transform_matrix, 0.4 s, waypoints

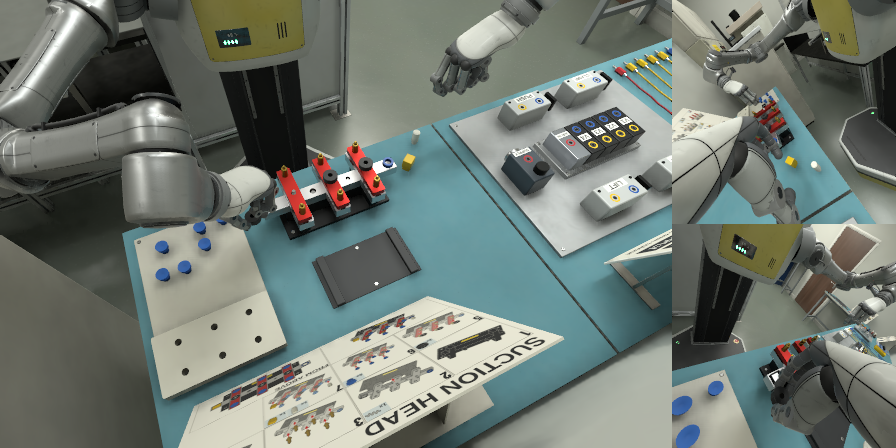R 545 -75 97, 1 -1 -100, -64 77 -1, 19, tips 16 34 133, 26 70 135, 7 68 134, -11 47 60. L 393 354 152, 0 0 -100, -18 98 0, 28, tips 15 -20 122, 16 -82 123, 7 -47 80, -11 -43 71. Base. Camera 911 -21 642, -50 13 -86, 25 97 0
right matrix: -0.768 -0.640 0.006 0.545 -0.640 0.768 -0.005 -0.075 -0.001 -0.008 -1.000 0.097; gripper: 0.019; thumb: 0.016 0.034 0.133; index: 0.026 0.070 0.135; middle: 0.007 0.068 0.134; ring: -0.011 0.047 0.060
left matrix: -0.983 -0.184 0.000 0.393 -0.184 0.983 0.003 0.354 -0.001 0.003 -1.000 0.152; gripper: 0.028; thumb: 0.015 -0.020 0.122; index: 0.016 -0.082 0.123; middle: 0.007 -0.047 0.080; ring: -0.011 -0.043 0.071
base: 0.000 0.000 0.000

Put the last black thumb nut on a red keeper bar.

right matrix: -0.582 -0.813 0.006 0.508 -0.813 0.582 -0.007 -0.008 0.003 -0.009 -1.000 0.115; gripper: 0.004; thumb: 0.016 0.047 0.129; index: 0.025 0.062 0.133; middle: 0.007 0.062 0.132
left matrix: -0.983 -0.184 0.001 0.393 -0.184 0.983 0.002 0.354 -0.002 0.002 -1.000 0.152; thumb: 0.014 -0.019 0.122; index: 0.016 -0.081 0.123
